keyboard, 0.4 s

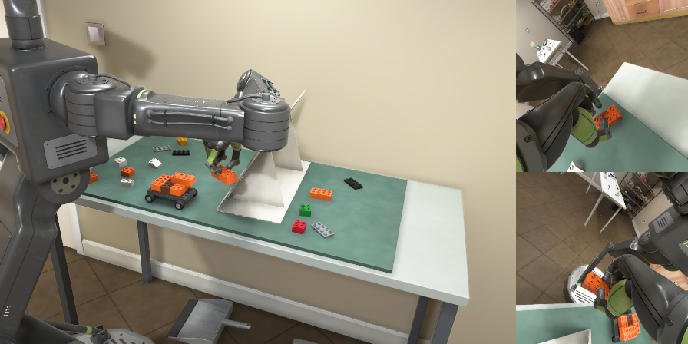R -65 495 965, 0 100 0, -72 -1 -70, 7, tips 17 32 106, 18 63 108, 6 45 62, -10 43 55, -22 42 51. L -522 642 1257, 0 100 0, 69 0 72, 11, tips 17 -28 106, 18 -65 107, 6 -43 74, -10 -41 66, -21 -39 60. Base. Camera 693, 2 45 89, 100 -4 0

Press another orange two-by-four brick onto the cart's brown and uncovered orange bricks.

R> a65 f32 w65 q11 x7 index 1 -1 -1
